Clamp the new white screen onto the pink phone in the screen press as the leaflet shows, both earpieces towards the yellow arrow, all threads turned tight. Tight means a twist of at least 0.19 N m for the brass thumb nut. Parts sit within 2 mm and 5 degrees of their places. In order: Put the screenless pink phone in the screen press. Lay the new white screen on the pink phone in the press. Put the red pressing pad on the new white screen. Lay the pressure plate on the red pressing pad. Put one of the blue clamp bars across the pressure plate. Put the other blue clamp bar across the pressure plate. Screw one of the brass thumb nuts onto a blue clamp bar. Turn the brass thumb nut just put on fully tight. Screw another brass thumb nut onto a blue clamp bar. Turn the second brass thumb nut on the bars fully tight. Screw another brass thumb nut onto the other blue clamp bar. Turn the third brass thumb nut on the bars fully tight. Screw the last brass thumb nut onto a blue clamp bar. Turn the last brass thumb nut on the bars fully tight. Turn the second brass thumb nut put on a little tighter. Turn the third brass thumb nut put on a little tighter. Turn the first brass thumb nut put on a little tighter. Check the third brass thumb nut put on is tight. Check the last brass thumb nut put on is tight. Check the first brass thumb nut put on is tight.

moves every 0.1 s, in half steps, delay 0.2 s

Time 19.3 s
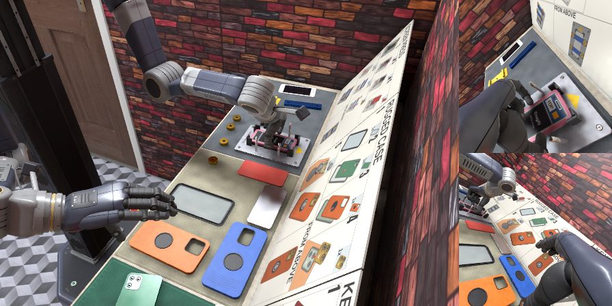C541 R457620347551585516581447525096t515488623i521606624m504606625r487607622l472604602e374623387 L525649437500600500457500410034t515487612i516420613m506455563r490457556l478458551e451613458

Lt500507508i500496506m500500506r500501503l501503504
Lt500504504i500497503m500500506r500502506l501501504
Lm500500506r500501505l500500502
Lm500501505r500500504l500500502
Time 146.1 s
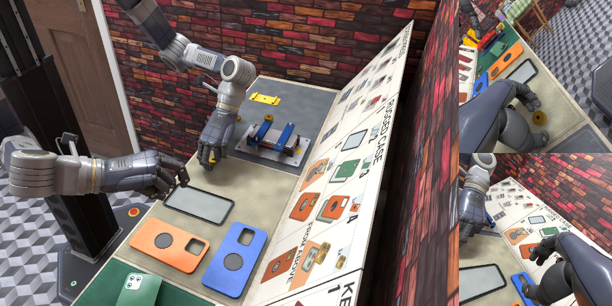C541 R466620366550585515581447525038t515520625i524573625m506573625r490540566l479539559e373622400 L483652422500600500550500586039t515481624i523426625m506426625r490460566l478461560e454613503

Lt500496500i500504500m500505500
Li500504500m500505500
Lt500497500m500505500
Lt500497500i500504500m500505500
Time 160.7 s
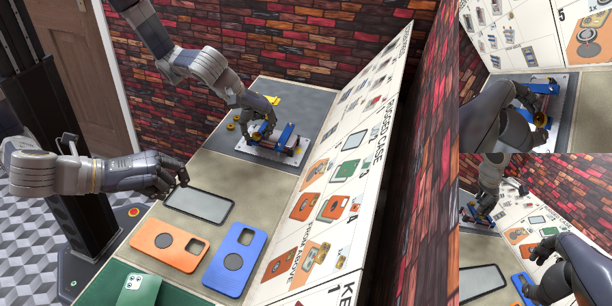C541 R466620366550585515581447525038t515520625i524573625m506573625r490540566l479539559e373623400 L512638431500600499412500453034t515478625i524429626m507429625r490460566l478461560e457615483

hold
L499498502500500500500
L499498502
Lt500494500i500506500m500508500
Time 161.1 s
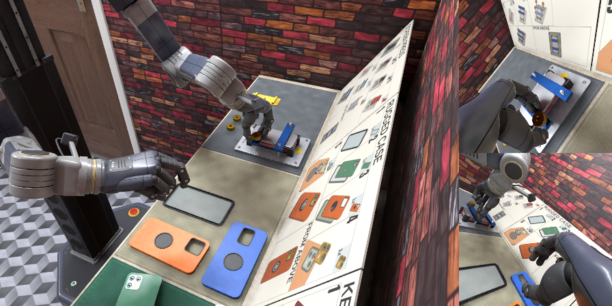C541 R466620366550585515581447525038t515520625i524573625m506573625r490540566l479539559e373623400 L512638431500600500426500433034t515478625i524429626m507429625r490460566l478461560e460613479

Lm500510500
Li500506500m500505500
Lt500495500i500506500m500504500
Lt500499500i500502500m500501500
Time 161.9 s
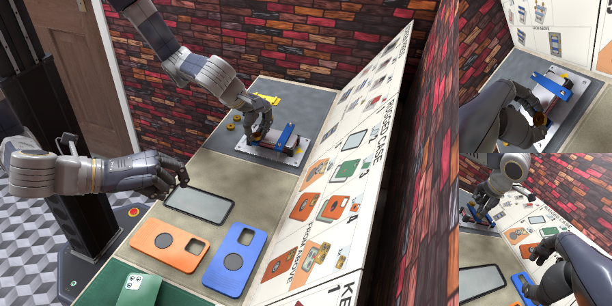C541 R466620366550585515581447525038t515520625i524573625m506573625r490540566l479539559e373623400 L512638431500600500426500433018t515471624i523437625m506438625r490460565l479461559e460613479

L500500503500560500500i499511497m500511496r500500497l501499497
L500498503500588500500m500510496
L499500502500598500500t502480493i499509497r500500497e444524563
L497500500498598499500t501481494i499508497m500508497r500500497l500500498
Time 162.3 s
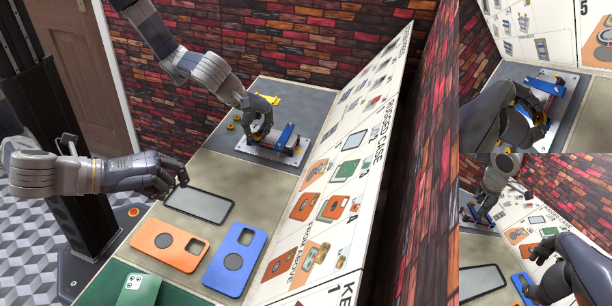C541 R466620366550585516581447525038t515520625i524573625m506573625r490540566l479539559e373622400 L512638431499600500406500466017t515471624i524438625m506439625r490460561l479460555e454616487

L497500500498598499500t500483495i498507498m500507498l500500498
L498500499500598500500t500484495i498507498r500499497l500500498e472502544
L498498499500598500500t500485495l500499498
L497500500499598502500t500486496
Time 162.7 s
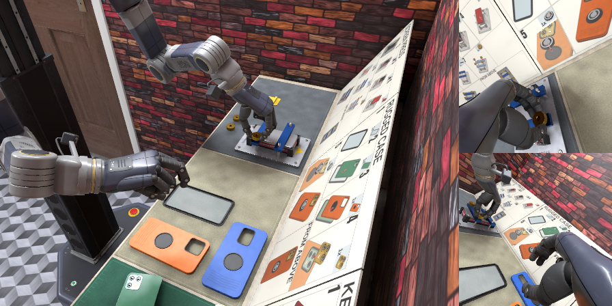C541 R466620366550585516581447525038t515520625i524573625m506573625r490540566l479539559e373623400 L512638431500600501408499539018t516470624i523437625m507438625r490460558l479460553e445619498

L497500500497598500500m499507497r499499499
L497500500498598499500i499507498l500499499
L496500502500598500500r499499499
L497500500502598501500
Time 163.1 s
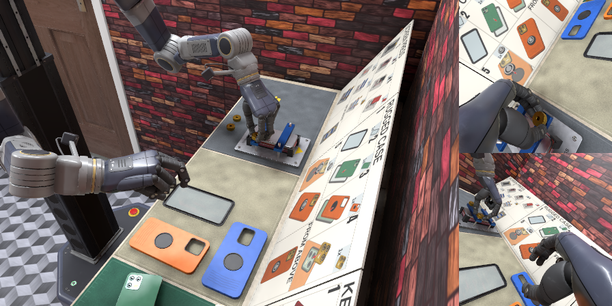C541 R466620366550585515581447525038t515520625i524573625m506573625r490540566l479539559e373622400 L512638431500600500458500591018t516471624i523437625m506438625r490459557l479459551e452613507

L497500500499600502500
L496500502499600502500e583440482
L496500502500598500500
L496500502500598500500
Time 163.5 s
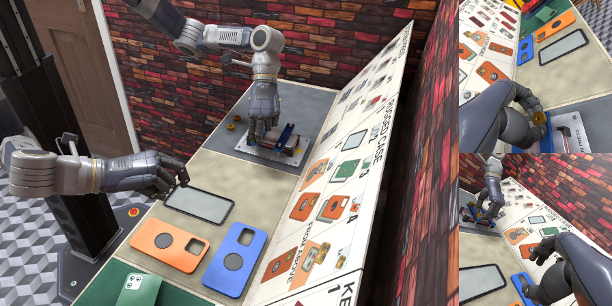C541 R466620366550585515581447525038t515520625i524573625m506573625r490540566l479539559e373622400 L512638431500600500522500598018t515470624i523437625m506438625r490458556l478458551e465604508

L496498502502598501500t499486496i499508498m500508497r500499499
L497498500502576501500
L497498500500538500500
hold
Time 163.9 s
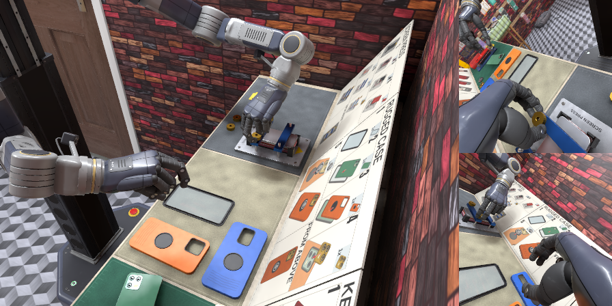C541 R466620366550585515581447525038t515520625i524573625m506573625r490540566l479539559e373622400 L512638431499600500583500555018t514470624i523437625m506438625r490458556l478458551e483590496

hold
hold
L497500500501458498500t500493498i500503499m500504498e482518533
L497500500501418498500t501500500i500499500m500501500
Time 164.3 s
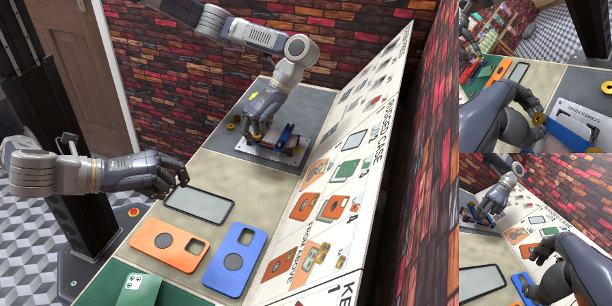C541 R466620366550585515581447525038t515520625i524573625m506573625r490540566l479539559e373622400 L512638431500600500586500551018t514471624i523438625m506438625r490457556l478458551e484589495

L498498503500402500500t501501500i500498500m500498500
L499500502500402500500t501502500i500497500m500497500
L500500500500402500500t501504500i500496500m500497500e425552538
L500498500498402499500t500507500i500493500m500494499r500501502l500501501
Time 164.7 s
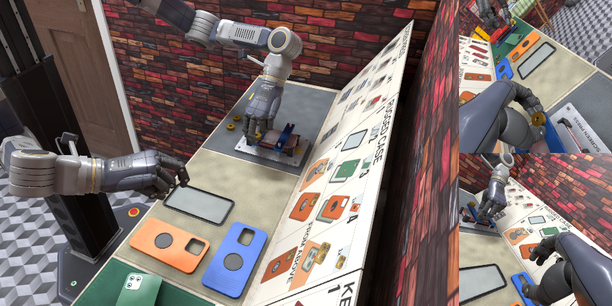C541 R466620367550585515581447525038t515520625i524573625m506573625r490540566l479539559e373623400 L512638431500600501535499594022t514472624i524435625m506434626r490457556l478458551e471600507

L498498499498402499500t501505500m500494500r500502506l501502505
L497498498500402500500r500501505l500501504
L498498499500402500500m501498500r500501503l501502504
L498498499500402500500r500500502l500501504
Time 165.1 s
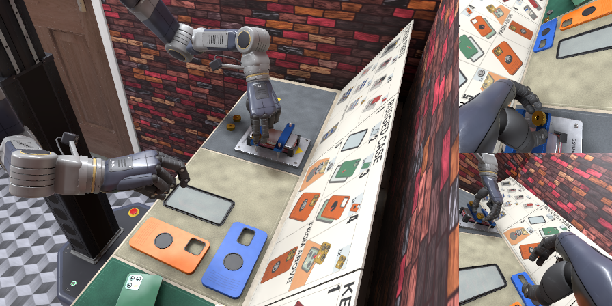C541 R466620367550585515581447525038t515520625i524573625m506573625r490540566l479539559e373622400 L512638431500600500462500593034t514478624i524429625m506429625r490459560l479460554e454611509

L498500499500402500500r500500502l501501504e462530456
L497500500503402500500r500500502l500500504
L497502500503402500500r500500502
L497502500502402501500r500500502
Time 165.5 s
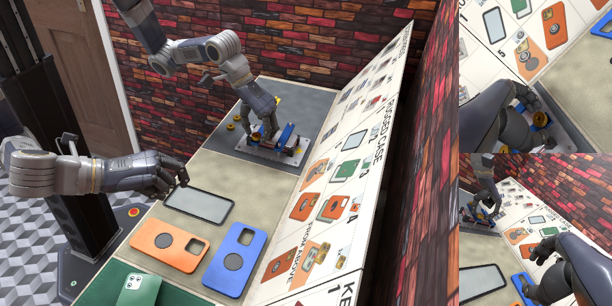C541 R466620366550585515581447525038t515520625i524573625m506573625r490540566l479539559e373623399 L512638431500600499410500543035t515478624i524429625m507428625r490459563l479461558e445618500

L497502500502402501500r500500502e555484453
L499500502503402500500r500500502
L499498502503402500500
L497498498502408501500
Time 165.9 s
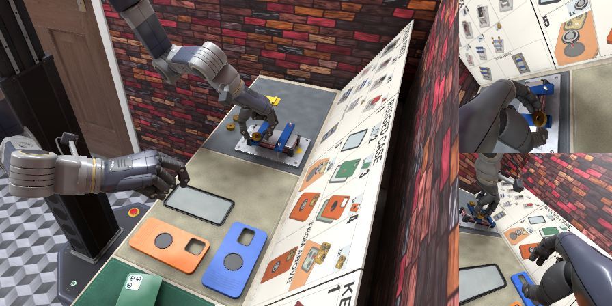C541 R466620366550585515581447525038t515520625i524573625m506573625r490540566l479539559e373622400 L512638431500600499404500470035t515478624i524429625m507428625r490459565l478461560e453616489

L497498498502444501500
L496498499502480501500
hold
hold
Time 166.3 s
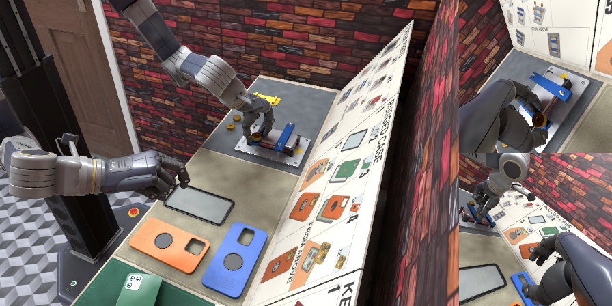C541 R466620366550585516581447525038t515520625i524573625m506573625r490540566l479539559e373622400 L512638431500600500426500432035t515478624i524429625m507428625r490459566l478461560e460613479

Lt500496500i500504500m500504500
L500500500t500489500i500505500m500511500
Lt500490500i500505500m500510500
Lt500496500i500505500m500505500
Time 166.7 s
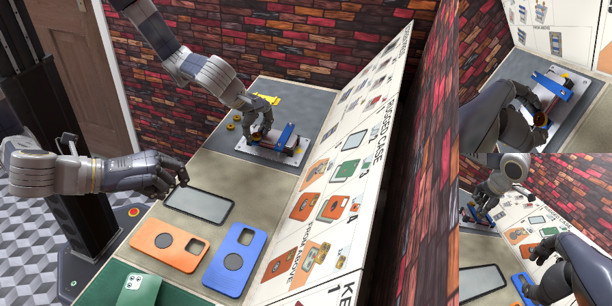C541 R466620366550585515581447525038t515520625i524573625m506573625r490540566l479539559e373622400 L512638431500600500426500432028t515475624i524431625m507432625r490459566l478461560e460613479

Lt500502500i500505500
Lt501493498i499503499m499504498
Lt502481494i499507497m499510496r500500498l501500497
Lt503470489i498511496m499514494r500500497
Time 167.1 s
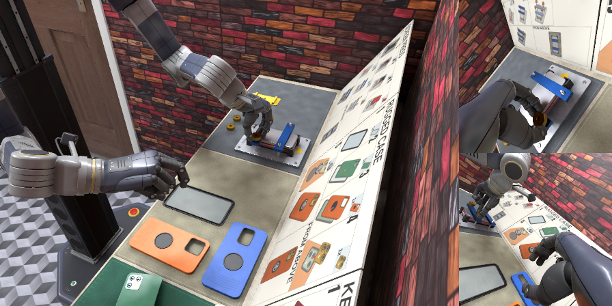C541 R466620366550585515581447525038t515520625i524573625m506573625r490540566l479539559e373622400 L512638431500600500426500432021t515473625i524436625m506437625r490459566l478461560e460613479

L499498502500508500500t502478493i499507498m500509497
L499498502500542500500t501481494i499506498m500508497r500500497l501499497e488508535
L500500503500578500500t501480494i499507498r500500497
L499500502500594500500t501479493i499508498m500510496
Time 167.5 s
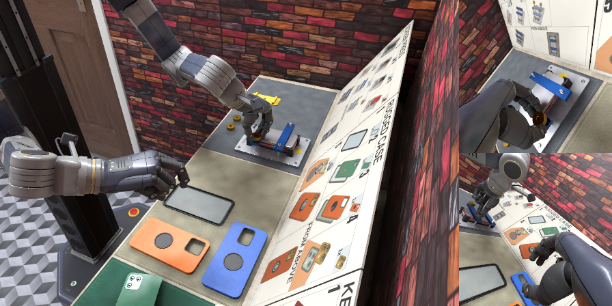C541 R466620366550585516581447525038t515520625i524573625m506573625r490540566l479539559e373622400 L512638431500600500418500443018t515470624i523437625m506438625r490459563l479461557e459614482

L499498502498598499500t501478493r500500497l500500498e443522560
L499500502498600499500t501479493l500500498
L500500500498598499500t501481493m499509496r500499497l500500498
L498498499500598500500t500482494i499507497m499508496l500499498e483494545
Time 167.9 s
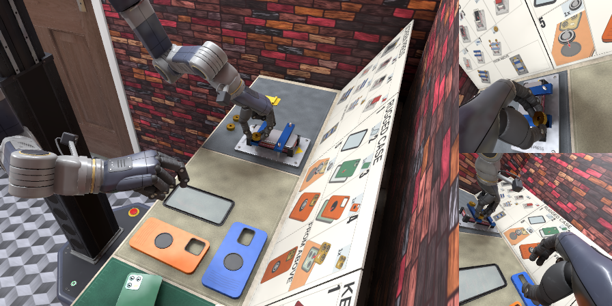C541 R466620366550585516581447525038t515520625i524573625m506573625r490540566l479539559e373623399 L512638431499600500401499512018t515470624i524437625m507438625r490460559l479460554e447618495

L498498499500600500500t500483495i499506498r500499498
L497500500498598499500m500508497r500499498
L497498500497598500500t501482494i499507498l500499499
L497498500499598502500
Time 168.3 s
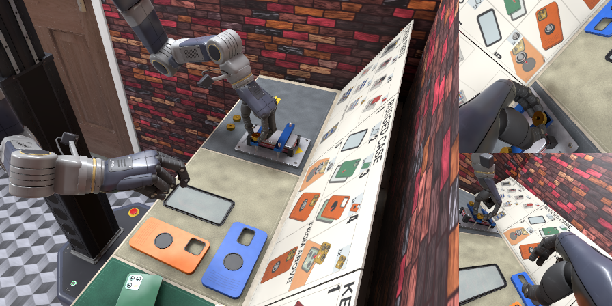C541 R466620366550585515581447525038t515520625i524573625m506573625r490540566l479539559e373622400 L512639431500600501435499576018t515470624i524437625m506438625r490458557l479459552e448615505

L497500500499598502500t501482494m500510496r499499499
L497500500499598502500
L497498500500600500500
L496498499500600500500e583440472
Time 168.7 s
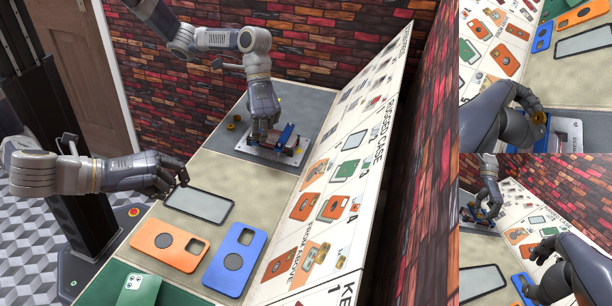C541 R466620366550585515581447525038t515520625i524573625m506573625r490540566l479539559e373622400 L512639431500600501503499600018t515470624i524436625m506438625r490457556l478458551e464605510

L496500499499598502500
L496498502499598502500
L496498502500592500500
L496498499500556500500
